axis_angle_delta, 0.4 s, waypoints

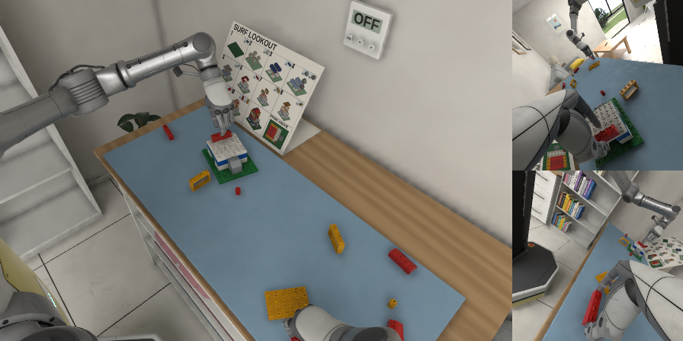R 402 -385 854, 0 0 -100, 20 98 0, 38, tips 12 12 134, 17 86 135, 7 47 75, -11 43 67. L 722 179 903, -1 -2 -100, 33 95 -2, 16, tips 15 -28 134, 16 -73 136, 7 -47 77, -11 -43 71. Base. Camera 181 -453 1585, 51 46 -73, 66 -75 0

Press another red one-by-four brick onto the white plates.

right position: 4.7 7.0 2.8; rotation: 0.10 0.06 -0.99 2.0; gripper: 2.3; thumb: 0.2 3.3 -0.6; index: 0.3 -3.2 -0.7; middle: 0.0 0.0 -0.5; ring: 0.0 0.1 -0.5
left position: -1.2 3.4 1.3; rotation: 0.00 0.02 1.00 17.1; gripper: 1.5; thumb: 0.0 0.0 0.0; index: 0.0 0.1 0.0; middle: -0.1 0.0 0.2; ring: 0.0 0.0 0.1
base: 0.0 0.0 0.0
